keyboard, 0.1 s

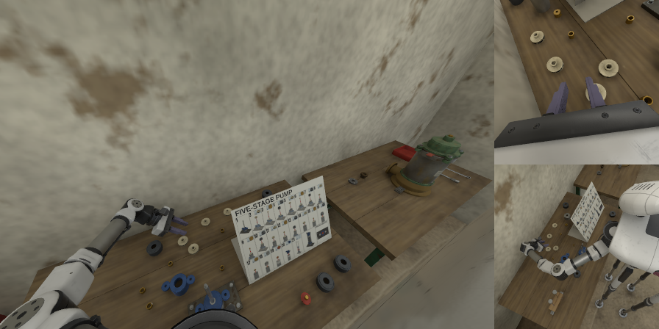R -283 680 409, 70 71 8, 12 0 -99, 34. Base. Camera 734, 0 61 79, 100 0 0

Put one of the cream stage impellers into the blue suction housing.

> a1 s10 e3
